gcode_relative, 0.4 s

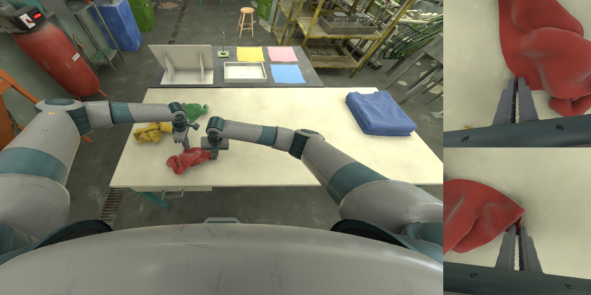R 507 41 838, 0 7 -100, 4 -100 -7, 7. L 573 198 837, -6 1 -100, -99 11 7, 6. Base. Head 0 58. Camera 123 0 1558, 53 0 -85, 0 -100 0

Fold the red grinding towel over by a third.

T1 G91 G1 X0.4 Y-1.7 Z13.4 A-1.9 B-0.3 C4.9 S5.2
T2 G91 G1 X-0.4 Y0.5 Z13.3 A-0.5 B-0.8 C0.2 S4.0
